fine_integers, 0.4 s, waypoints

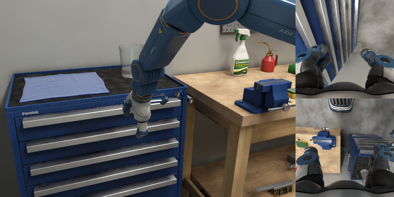R 439 87 1273, 0 0 -100, 0 100 0, 115, tips 0 -72 116, 15 70 117, -15 70 117. L 505 501 941, 47 0 -88, -88 0 -47, 70, tips 0 46 116, 15 -46 117, -16 -46 118. Camera -266 764 1319, 87 -34 -35, -36 -93 1
43880,8725,127341,-6,-31407,1,11460,0,-7163,11576,1525,7044,11744,-1527,7044,11743,50524,50108,94150,-19500,19474,-4860,6964,0,4645,11564,1505,-4588,11714,-1556,-4569,11772

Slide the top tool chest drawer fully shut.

done
